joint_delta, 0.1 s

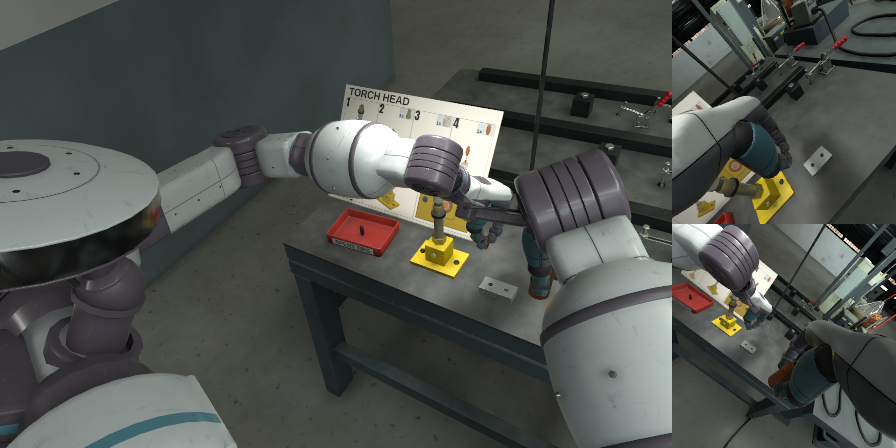R joints 118 65 -60 124 -100 79 -148, 663 -224 300, 0 0 -100, 90 44 0, 19, tips 22 38 153, 30 81 155, 6 75 155. L joints 113 30 -75 105 45 -89 70, 802 -9 139, 0 0 -100, -100 -1 0, 0, tips 22 -47 152, 25 -71 154, 8 -56 78. Torso joints 270. Camera 199 -498 849, 38 67 -64, 80 -59 -14

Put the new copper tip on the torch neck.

R500500500500500500500485t501511497i499489497m500499500 L534520527512547476475500t502485495i502516494m500500501
